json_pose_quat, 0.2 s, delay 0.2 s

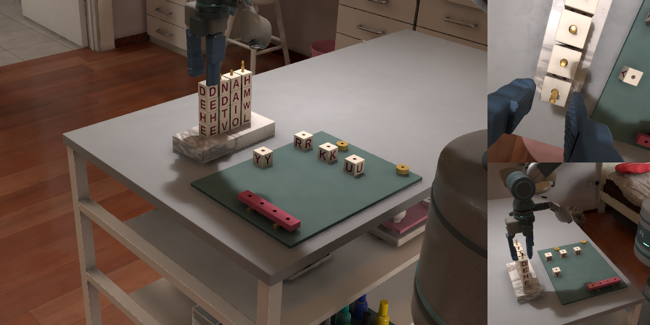R 703 93 171, 1 0 -100, -99 -14 -1, 36. Base. Camera -387 827 679, 70 -53 -47, -59 -81 2
{"arm": {"position": [0.703, 0.093, 0.171], "rotation": [0.004, -0.754, 0.657, -0.004], "gripper": 0.036}, "base": [0.000, 0.000, 0.000]}

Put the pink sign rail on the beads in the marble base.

{"arm": {"position": [0.686, 0.097, 0.207], "rotation": [-0.006, -0.786, 0.618, 0.002]}}
